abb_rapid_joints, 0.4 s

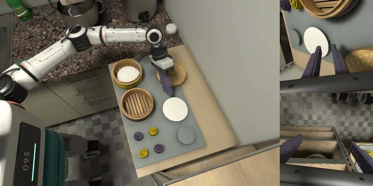R joints 124 59 -94 116 -63 104 -120, 357 -256 199, 0 0 -100, 0 100 0, 128. L joints 85 43 -77 61 112 -77 30, 619 226 73, 15 -55 -82, -21 79 -57, 26. Torso joints 362. Camera 459 -70 754, 4 41 -91, 98 -18 -3
T_ROB_R: MoveAbsJ [123.6,59.0,-93.8,116.1,-62.9,104.5,-120.0], vmax, fine, tool0;
T_ROB_R: g_MoveTo 128.0;
T_ROB_L: MoveAbsJ [84.6,42.7,-77.4,60.6,111.8,-77.5,30.2], vmax, fine, tool0;
T_ROB_L: g_MoveTo 26.4;
Set_torso [362.3];

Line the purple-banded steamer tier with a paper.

T_ROB_R: MoveAbsJ [123.6,59.0,-93.8,116.0,-63.0,104.5,-120.1], vmax, fine, tool0;
T_ROB_L: MoveAbsJ [81.4,39.5,-77.5,59.1,110.4,-73.8,30.0], vmax, fine, tool0;
